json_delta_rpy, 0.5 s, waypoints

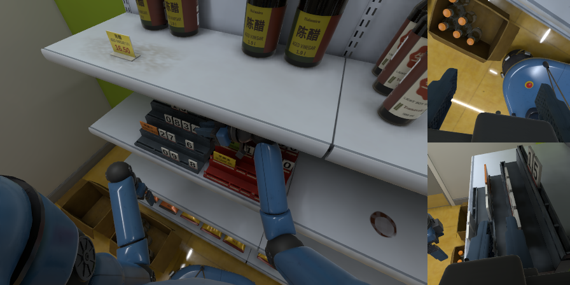R 536 156 1077, 25 89 -39, 96 -26 3, 19. L 349 386 786, 0 0 -100, 7 -100 0, 94. Base. Head 13 51. Camera 105 17 1556, 62 14 -77, 22 -98 0

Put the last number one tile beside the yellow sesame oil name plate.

{"right": {"position": {"x": 98.7, "y": 111.9, "z": 27.3}, "rotation": {"roll": 1.1, "pitch": 0.6, "yaw": -0.8}}, "left": {"position": {"x": 0.0, "y": 0.1, "z": -0.1}}, "base": {"forward": -0.1, "left": 0.0, "turn_left": 0.0}}
